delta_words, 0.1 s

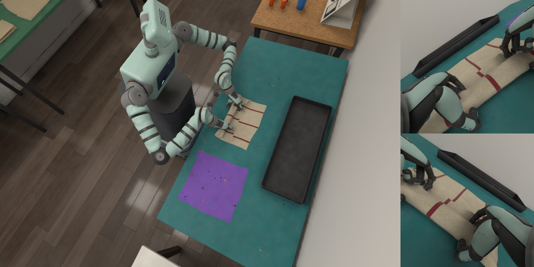R 25 1116 541, 12 97 23, 89 0 -45, 17, tips 14 18 91, 15 57 91, 6 38 54. L 84 1115 652, -11 97 -23, -89 1 46, 22, tips 13 -15 91, 14 -60 91, 5 -38 54. Base. Camera 1117, -9 91 41, 99 10 0

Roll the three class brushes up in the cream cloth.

R up 6 away 1 tipaway 3 tipleft 5 close 15t501507497i501491497m500500500 L up 4 tipaway 3 tipleft 5 close 15t501491498i502509497m500500499 B500500500
